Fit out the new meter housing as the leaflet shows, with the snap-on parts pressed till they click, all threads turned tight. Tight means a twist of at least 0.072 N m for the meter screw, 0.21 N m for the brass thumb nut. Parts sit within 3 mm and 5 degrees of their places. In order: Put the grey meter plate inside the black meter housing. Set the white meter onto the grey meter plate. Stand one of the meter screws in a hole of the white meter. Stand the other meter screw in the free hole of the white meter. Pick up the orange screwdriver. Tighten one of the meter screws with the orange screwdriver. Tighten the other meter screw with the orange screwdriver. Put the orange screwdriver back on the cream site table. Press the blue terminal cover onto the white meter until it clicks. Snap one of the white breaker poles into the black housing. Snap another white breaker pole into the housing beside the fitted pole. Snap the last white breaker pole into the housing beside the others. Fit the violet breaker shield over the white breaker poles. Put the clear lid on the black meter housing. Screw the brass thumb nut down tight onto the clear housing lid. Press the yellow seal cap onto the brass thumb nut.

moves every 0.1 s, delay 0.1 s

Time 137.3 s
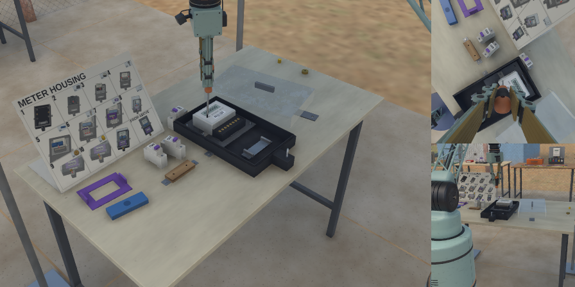C539 R495683556501600501480499598030e577544491

R498527498499498501500
R500522500499498501500
R500513500500489501500
R500504501500478501500
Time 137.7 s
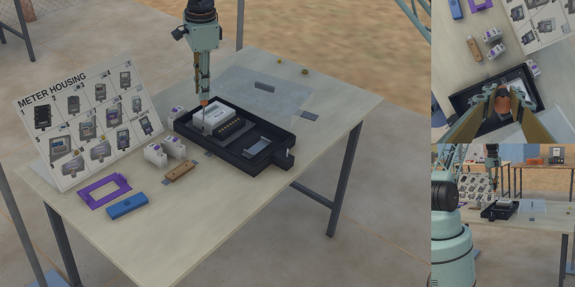C539 R493694554500600500471500596030e573549492

R500499500500468500500
R500499500500462500500
R500500499500460500500
R500499500500459500500
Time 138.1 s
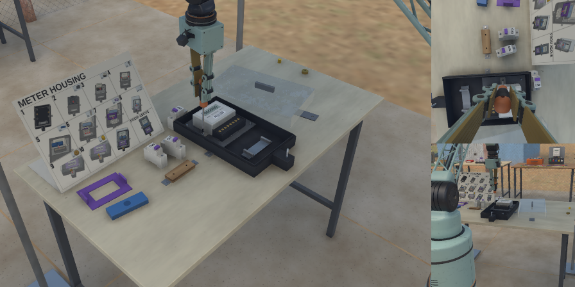C539 R493694554500600500429500571030e573549492

R500499500500459500500
R500500500500459500500
R500500499500459500500
R500500499500459500500
